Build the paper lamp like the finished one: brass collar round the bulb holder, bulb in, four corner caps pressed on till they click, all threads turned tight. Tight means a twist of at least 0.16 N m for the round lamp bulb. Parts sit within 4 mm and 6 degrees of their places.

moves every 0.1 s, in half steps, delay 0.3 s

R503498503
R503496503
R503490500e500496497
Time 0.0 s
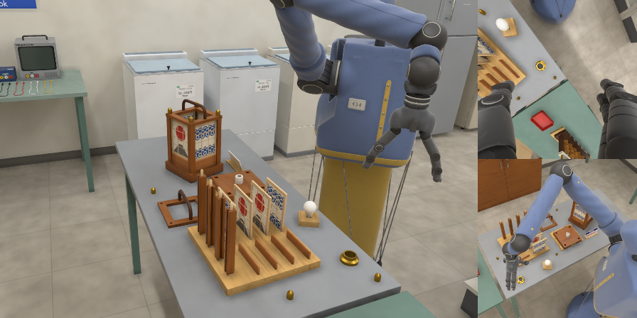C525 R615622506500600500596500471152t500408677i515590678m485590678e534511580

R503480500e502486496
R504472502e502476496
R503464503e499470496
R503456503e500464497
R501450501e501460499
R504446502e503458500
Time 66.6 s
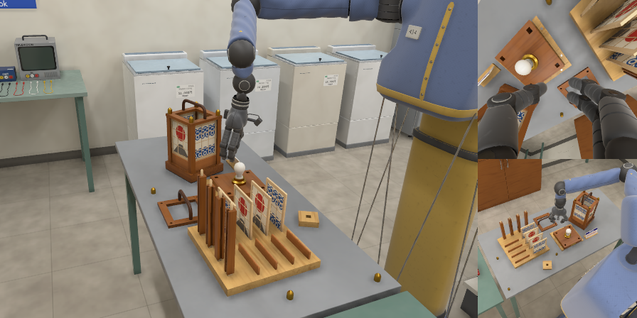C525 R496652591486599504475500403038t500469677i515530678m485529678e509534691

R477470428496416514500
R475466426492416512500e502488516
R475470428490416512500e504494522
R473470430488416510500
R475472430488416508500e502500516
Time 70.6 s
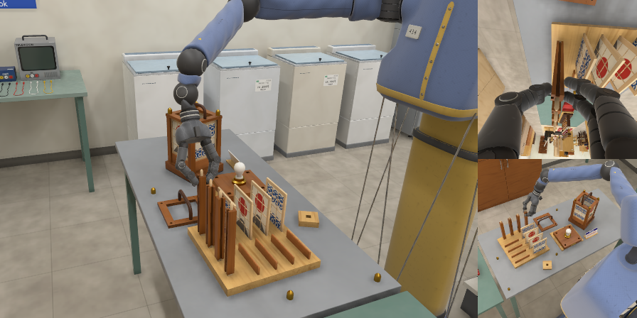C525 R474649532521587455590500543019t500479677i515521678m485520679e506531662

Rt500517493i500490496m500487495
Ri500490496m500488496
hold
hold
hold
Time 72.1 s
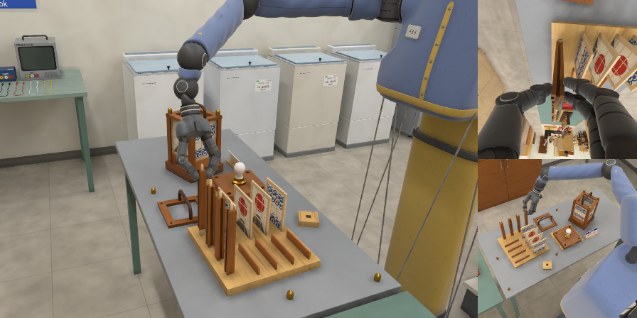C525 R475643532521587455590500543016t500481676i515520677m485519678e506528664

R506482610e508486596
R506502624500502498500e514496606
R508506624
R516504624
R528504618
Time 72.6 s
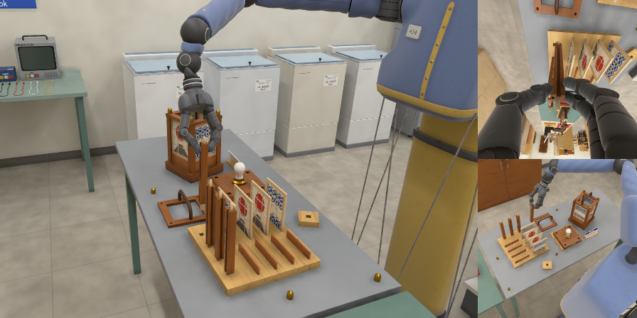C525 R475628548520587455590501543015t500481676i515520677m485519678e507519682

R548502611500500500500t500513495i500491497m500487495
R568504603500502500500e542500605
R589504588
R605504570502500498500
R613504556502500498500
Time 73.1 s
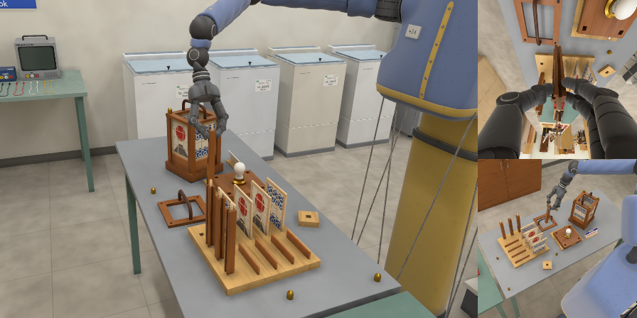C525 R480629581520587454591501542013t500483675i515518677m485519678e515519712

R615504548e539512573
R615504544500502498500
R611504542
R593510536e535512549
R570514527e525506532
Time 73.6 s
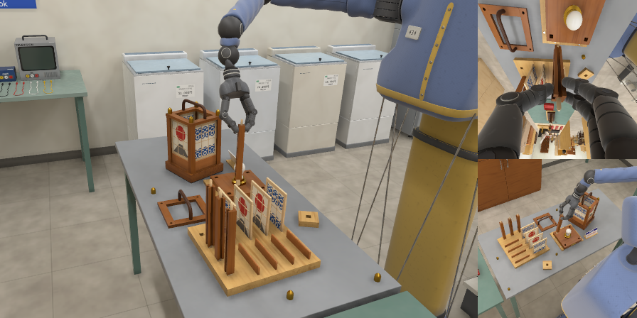C525 R509631601519587455592501540013t500483676i515517677m485519678e529521740

R538522513
R514524502m500486495
R502516498t500508497i500496499m500489496
hold
hold
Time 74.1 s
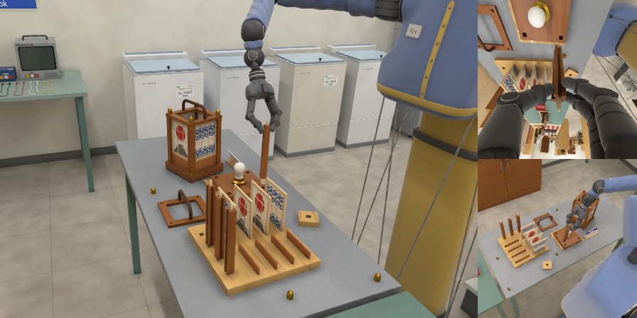C525 R527635608519587454592501539013t500483676i515517677m485519678e534523747

R504496500
hold
hold
hold
hold
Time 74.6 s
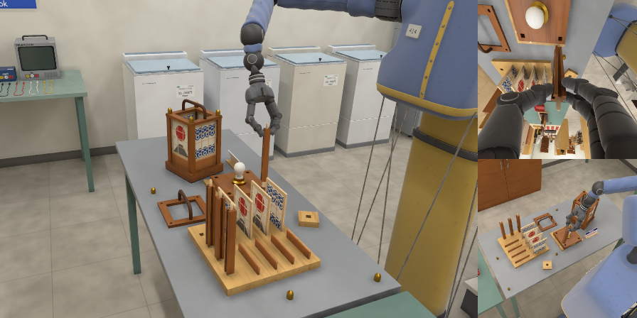C525 R527637608519587454592500540014t500482676i515517677m485519678e534524747

hold
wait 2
R502496498502496500500
R500494498504490500500
R500496498506488500500
R500496498506488500500
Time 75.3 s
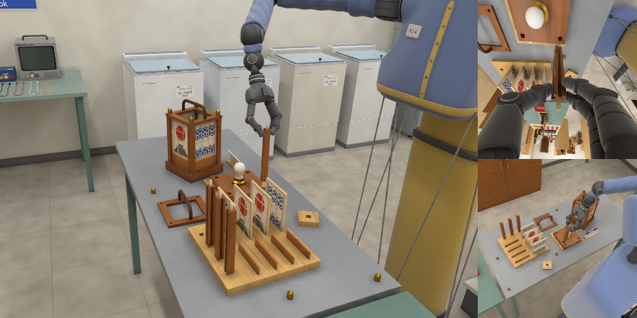C525 R527637608519587454592500540014t500482676i515517677m485519678e533524747

R500498500506486500500
R500498500504486500500
R502498500504488500500
R502496498506488502500
R500496498506486502500
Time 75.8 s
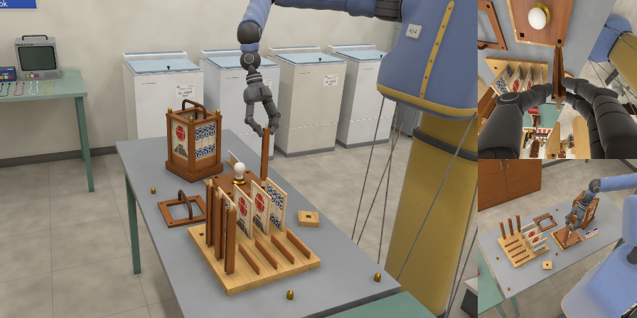C525 R526637608524589460587498549014t500482676i515517677m485519678e530523742

R500496498504488502500
R500498498
R502498500502498500500
hold
hold
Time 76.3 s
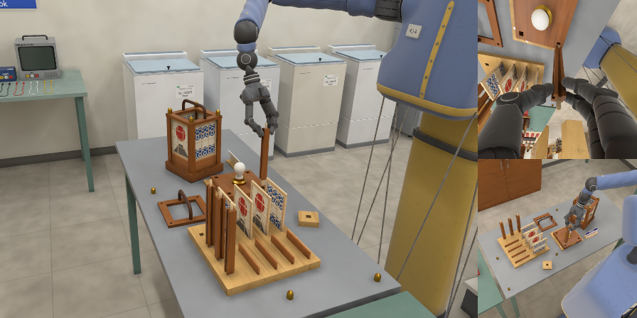C525 R526637608527590467581497559014t500482676i515517677m485519678e526521736

hold
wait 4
R504498498
R506504500
R506508500
R504508500
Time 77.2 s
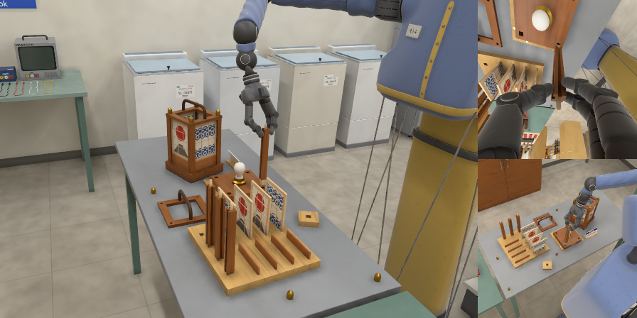C525 R526637608528590468580496559014t500482676i515517677m485519678e526521735

R502506498
R502508498
R504508500
R504508500
R504508500
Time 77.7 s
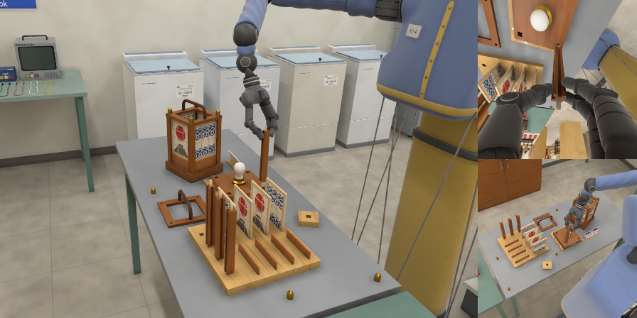C525 R526640608528590468580496559014t500482676i515517677m485519678e526522735

R502510498
R502510498
R502508498e498498498
R504508498
R504508500
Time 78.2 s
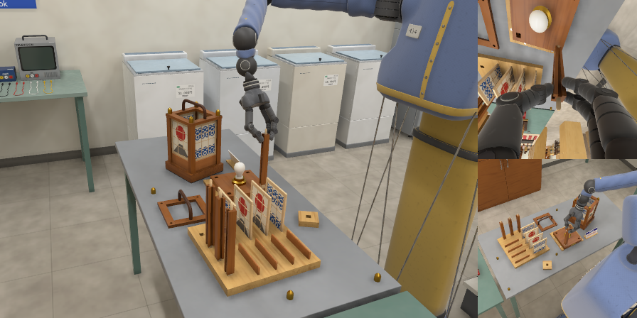C525 R526643608528590468580496559014t500482676i515517677m485519678e525524735

R504508500
R504508500
R504508498
R502506498
hold
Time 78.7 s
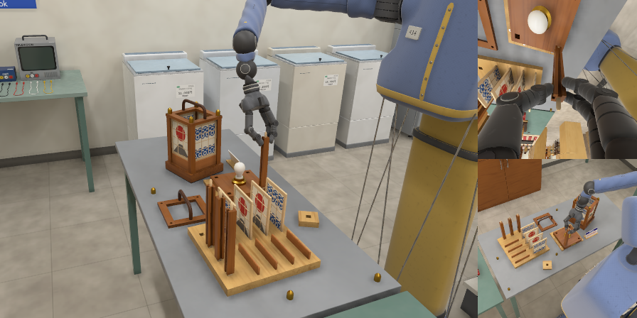C525 R526646608528590468580496559014t500482676i515517677m485519678e525524734

R504496500t500509497m500487495
Rt500510496i500495498m500486494
hold
R502498498m500486495
hold
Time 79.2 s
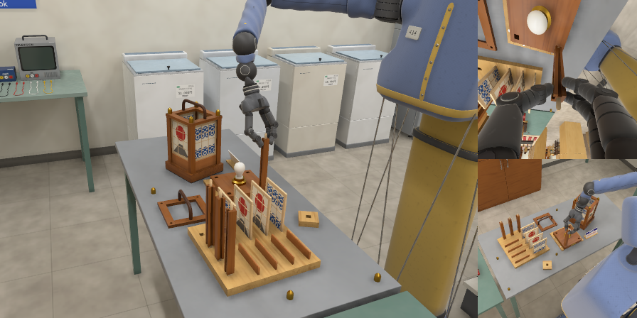C525 R526647608528590468580496559014t500482676i515517677m485519678e525525733

hold
Rt500508497i500496499m500489496
Rt500503499i500498500m500496499
Rt500499500i500501500m500501500
Rt500498500i500502500m500502500
Rt500497500i500504500m500503500
Rt500496500i500505500m500504500
Rt500492500i500507500m500506499
Ri500506501m500505500
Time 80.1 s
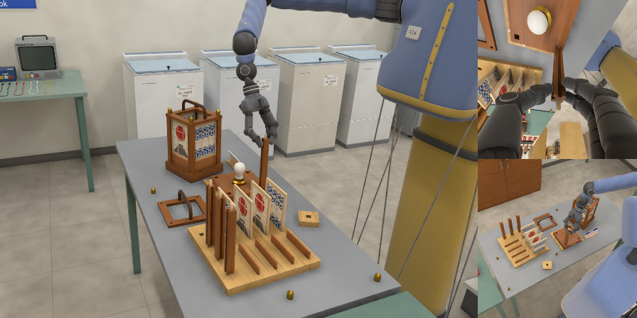C525 R526647608528590468580496559016t500480676i515518677m485521678e525525733

hold
hold
R504494500i500501500
R504478500t500499500i500501500
R502456500t500497500i500503500m500502500
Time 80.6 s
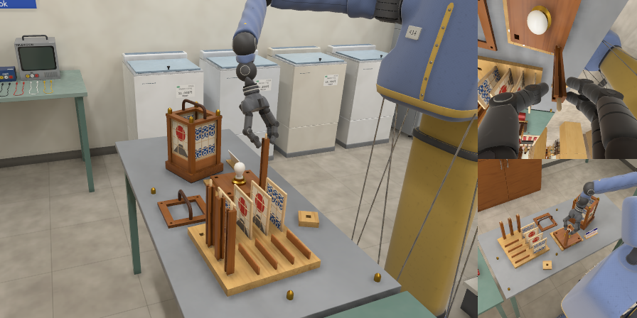C525 R526647608528590468580496559032t500472676i515526678m485527678e525525733

R502434498
R504418498
R502402492e508460512
R494396482500500500500e504458502
R477426446500502500500e481468466
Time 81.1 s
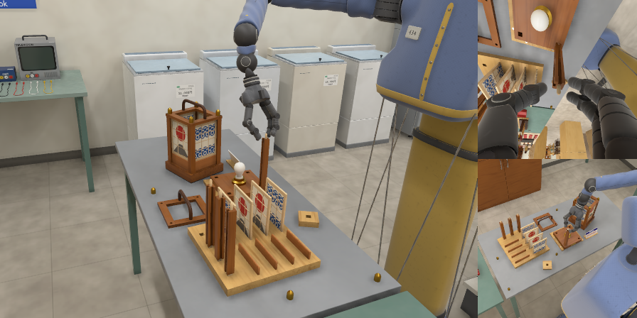C525 R526637608528590467581497559037t500469676i515529678m485529678e526522735

R462472411498504498500e461488431
R450500387498506498500e450498407
R448512385498506498500e452508407
R448512387496506500500e458512409
R450514391496508502500e464512409
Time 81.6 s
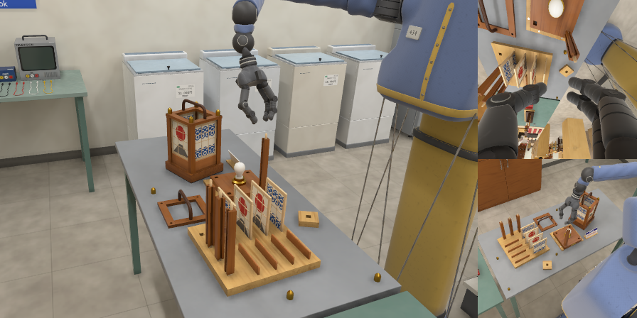C525 R520620595527590466582497557038t500469676i515529678m485529678e523513729

R452512389496508502500e468518403
R452512389496508502500e472518402
R450512387494508502500e476518404
R448514387494508502500
R448516389496508502500
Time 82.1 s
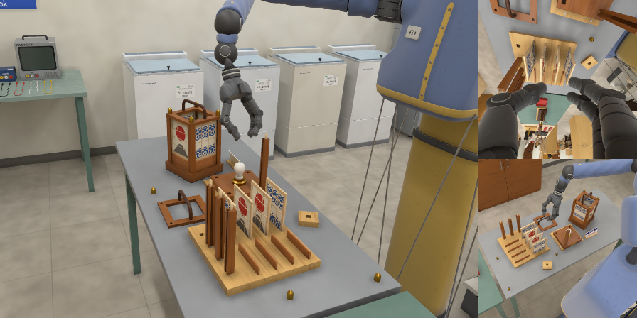C525 R506624565526589462585497553038t500469676i515529678m485529678e512515702

R448516387496508502500
R448512389496506502500
R452512395496506502500
R458510407496506504500e498520410
R467512425496506504500e501516426
